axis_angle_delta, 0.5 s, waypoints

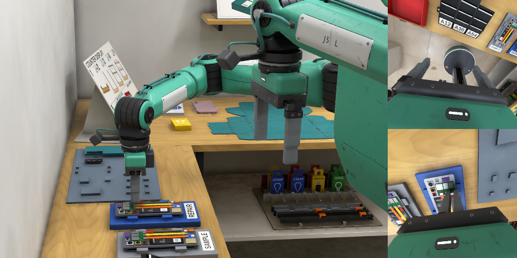R 578 -308 47, 0 0 -100, -16 -99 0, 8. L 449 202 333, 0 0 -100, 0 -100 0, 110. Camera 845 1102 649, -27 -92 -29, -96 28 1

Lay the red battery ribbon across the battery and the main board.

right position: 0.1 0.0 -0.4; gripper: 0.5
left position: 0.0 0.0 0.0; rotation: -0.53 -0.81 0.25 0.1
